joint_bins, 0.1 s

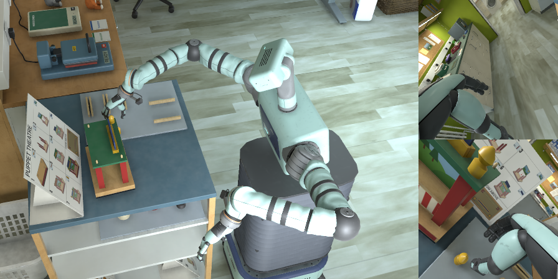R joints 81 74 -66 83 90 -64 52, 662 -346 103, 0 0 -100, 100 0 0, 42, tips 13 12 104, 18 67 105, 4 67 105. L joints 130 113 -109 127 -132 86 -137, 462 402 203, 0 0 -100, -91 -42 0, 81, tips 13 10 103, 18 -89 104, 3 -90 105. Torso joints 168. Base. Camera 721 1164 1525, -20 -66 -72, -96 27 3

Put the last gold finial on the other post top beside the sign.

124 127 127 127 124 132 128 134 128 128 128 128 128 128 128 128 128 128 128 128 128 128 128 128 255 128 128 128 128 128 128 128 128 128 128 128 128 128
